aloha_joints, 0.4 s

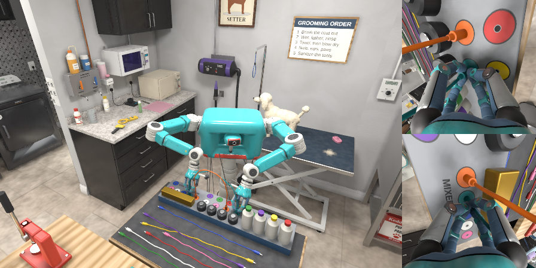R joints 90 61 -88 118 73 -78 146, 469 -229 988, 34 -13 -93, 35 -90 26, 1, tips 0 -3 122, 10 0 123, 0 11 123, -6 0 122. L joints 97 35 -97 87 -103 46 -87, 577 38 975, 45 -27 -85, -88 -26 -38, 3, tips 0 3 121, 15 0 122, 0 -13 122, -5 0 123. Torso joints 469. Base. Camera 1487 -53 1923, -87 -9 -48, -10 99 -1
[1.688, 0.617, -1.695, 1.514, -1.795, 0.798, -1.520, 0.03, 0.000, 0.003, 0.121, 0.015, 0.000, 0.122, 0.000, -0.013, 0.122, -0.005, 0.000, 0.123, 1.574, 1.057, -1.541, 2.052, 1.271, -1.356, 2.551, 0.01, 0.000, -0.003, 0.122, 0.010, 0.000, 0.123, 0.000, 0.011, 0.123, -0.006, 0.000, 0.122, 0.469, 0.000, 0.000, 0.000]

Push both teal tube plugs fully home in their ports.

[1.662, 0.609, -1.702, 1.503, -1.810, 0.772, -1.517, 0.00, 0.000, -0.024, 0.094, -0.026, 0.000, 0.083, 0.000, 0.026, 0.082, 0.035, 0.000, 0.075, 1.571, 1.056, -1.542, 2.047, 1.274, -1.352, 2.544, 0.00, 0.000, 0.016, 0.107, -0.020, 0.000, 0.100, 0.000, -0.020, 0.100, 0.022, 0.000, 0.100, 0.468, 0.000, 0.000, 0.000]
